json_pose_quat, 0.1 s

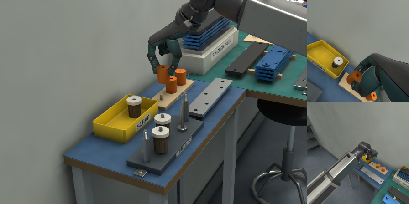R 746 189 115, 0 -1 -100, 96 28 0, 22, tips 15 29 122, 24 68 123, 6 65 123, -8 28 67, -16 30 58. Base. Camera -22 962 575, 65 -61 -45, -70 -71 -4
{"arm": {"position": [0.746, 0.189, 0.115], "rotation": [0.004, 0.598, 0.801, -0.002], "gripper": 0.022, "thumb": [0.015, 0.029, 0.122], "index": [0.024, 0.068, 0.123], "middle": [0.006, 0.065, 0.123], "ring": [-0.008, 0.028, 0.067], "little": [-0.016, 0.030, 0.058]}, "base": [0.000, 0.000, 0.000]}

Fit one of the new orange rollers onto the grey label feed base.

{"arm": {"position": [0.707, 0.211, 0.132], "rotation": [0.003, 0.598, 0.801, -0.002], "gripper": 0.007, "thumb": [0.016, 0.045, 0.117], "index": [0.022, 0.057, 0.121], "middle": [0.006, 0.057, 0.120], "ring": [-0.008, 0.028, 0.064], "little": [-0.016, 0.031, 0.057]}}
